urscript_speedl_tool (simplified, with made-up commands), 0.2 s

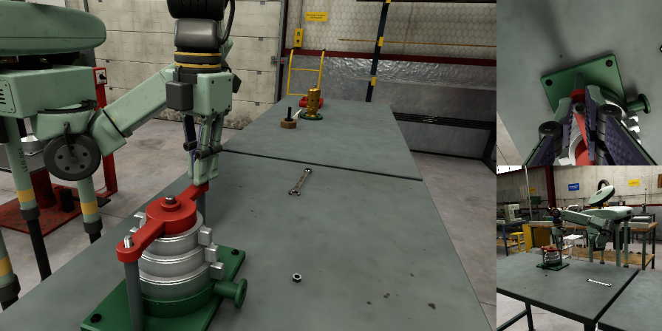R -67 196 455, 0 100 0, 80 0 -59, 12. Base. Camera 359, 2 38 92, 100 -4 0

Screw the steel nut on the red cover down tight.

speedl(in_tool([0.000, 0.000, 0.000, 0.01, 0.00, 1.40]), a=5)
rq_move(255)
set_base([0.000, 0.000, 0.00])
